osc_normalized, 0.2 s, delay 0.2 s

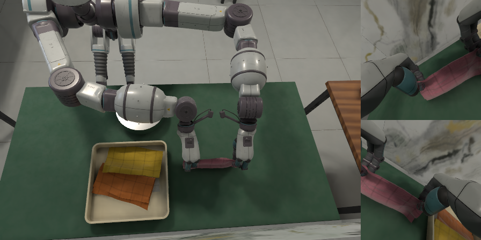R 777 447 915, 16 1 -99, 99 1 16, 0, tips 22 51 152, 28 69 154, 6 64 152. L 777 645 916, 16 0 -99, -99 -1 -16, 0, tips 23 -51 151, 30 -70 154, 6 -68 153. Base. Camera 1017 345 1850, -42 7 -90, 4 100 5

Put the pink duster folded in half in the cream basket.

[0.000, 0.000, 0.000, 0.000, 0.000, 0.000, 1.00, 0.000, 0.000, 0.000, 0.000, 0.000, 0.000, 0.000, 0.000, 0.000, -0.002, 0.001, -0.010, 0.003, 0.015, 0.000, 0.71, -0.004, 0.020, 0.002, -0.001, -0.010, 0.002, 0.000, -0.013, 0.000, 0.000, 0.000, 0.000]
